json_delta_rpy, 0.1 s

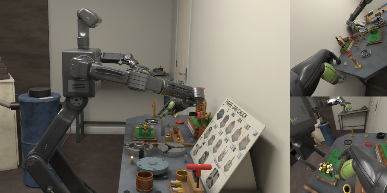R 438 -202 132, -73 -2 -68, -4 100 1, 26, tips 15 18 124, 15 75 125, 6 43 74, -10 40 66, -22 39 59. L 366 334 205, 27 -31 -91, -61 68 -41, 35, tips 15 -13 125, 15 -81 126, 6 -43 74, -10 -40 66, -21 -39 60. Base. Camera 305 -1729 546, 3 98 -21, 100 -3 3

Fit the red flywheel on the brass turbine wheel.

{"right": {"index": {"index_x": 0.0, "index_y": 2.2, "index_z": 0.0}, "middle": {"middle_x": 0.0, "middle_y": -0.4, "middle_z": 1.5}}}
